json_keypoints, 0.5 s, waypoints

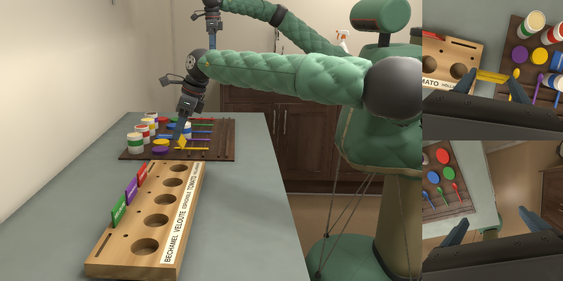R 703 -231 294, 0 0 -100, 0 -100 0, 110. L 765 394 109, 35 -1 -94, -1 -100 1, 69. Base. Camera 595 1368 429, 7 -94 -34, -100 -7 -1
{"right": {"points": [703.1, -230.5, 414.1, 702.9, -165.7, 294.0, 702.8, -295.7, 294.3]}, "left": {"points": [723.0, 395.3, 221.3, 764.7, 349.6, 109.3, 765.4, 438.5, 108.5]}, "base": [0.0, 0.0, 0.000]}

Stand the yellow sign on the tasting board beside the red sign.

{"right": {"points": [703.1, -230.5, 414.2, 702.9, -165.7, 294.1, 702.8, -295.7, 294.3]}, "left": {"points": [723.6, 457.8, 189.8, 802.3, 416.5, 100.0, 803.7, 495.5, 99.7]}}
